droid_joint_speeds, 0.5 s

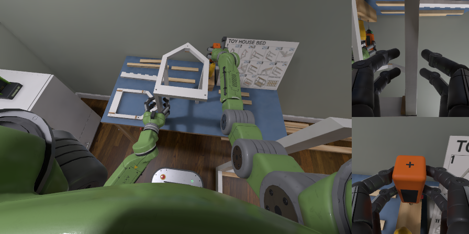R joints -3 37 8 52 19 -40 91, 853 -135 223, 87 13 -47, 14 -99 0, 35, tips 18 -24 145, 18 26 146, -18 25 146, -18 -26 145. L joints -31 -40 6 135 -39 -47 -27, 439 133 242, 97 1 -26, -1 100 2, 34, tips 18 25 146, 18 -25 147, -18 -25 146, -18 25 146. Torso joints 748. Base. Camera 96 8 813, 43 6 -90, 13 -99 0

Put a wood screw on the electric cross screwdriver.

[-0.07, -0.17, 0.45, 0.46, -0.16, -0.88, 0.72, 0.84, 0.000, 0.000, 0.000, 0.000, 0.000, 0.000, 0.000, 0.000, 0.000, 0.000, 0.000, 0.000, 0.00, -0.01, 0.02, -0.01, 0.00, 0.00, 0.00, 0.73, 0.000, 0.000, 0.000, 0.000, 0.000, 0.000, 0.000, 0.000, 0.000, 0.000, 0.000, 0.000, 0.000, 0.000, 0.000, 0.000]
